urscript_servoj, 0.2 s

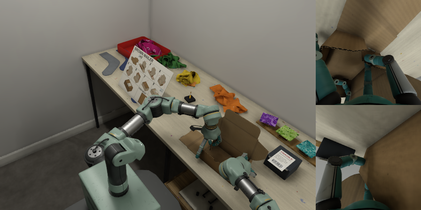R joints 103 37 -102 114 -159 81 156, 639 -134 38, 79 9 -61, -5 100 8, 6, tips 0 -16 132, 4 5 131, -8 6 131. L joints 101 18 -85 81 -130 115 95, 597 62 43, 21 -1 -98, 34 94 7, 70, tips 0 -3 139, 96 -55 129, -13 -9 146. Torso joints 153. Base. Camera -149 -433 984, 48 61 -63, 80 -60 3
servoj([1.7930, 0.6510, -1.7736, 1.9927, -2.7669, 1.4146, 2.7213]) # right
rq_move(245) # right
set_thumb([0.000, -0.016, 0.132]) # right
set_index([0.004, 0.005, 0.131]) # right
set_middle([-0.008, 0.006, 0.131]) # right
servoj([1.7660, 0.3077, -1.4905, 1.4161, -2.2660, 1.9988, 1.6608]) # left
rq_move(129) # left
set_thumb([0.000, -0.003, 0.139]) # left
set_index([0.096, -0.055, 0.129]) # left
set_middle([-0.013, -0.009, 0.146]) # left
set_torso([0.153])
set_base([0.000, 0.000, 0.0000])

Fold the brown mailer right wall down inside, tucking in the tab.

servoj([1.7714, 0.6478, -1.7783, 1.9859, -2.7799, 1.4084, 2.7327]) # right
rq_move(255) # right
set_thumb([0.000, -0.010, 0.129]) # right
set_index([-0.001, -0.001, 0.126]) # right
set_middle([-0.001, 0.001, 0.127]) # right
servoj([1.7528, 0.3077, -1.4988, 1.4242, -2.2772, 1.9909, 1.6723]) # left
rq_move(134) # left
set_thumb([0.000, -0.015, 0.129]) # left
set_index([0.092, -0.053, 0.132]) # left
set_middle([0.000, 0.004, 0.138]) # left
set_base([0.000, 0.000, 0.0001])
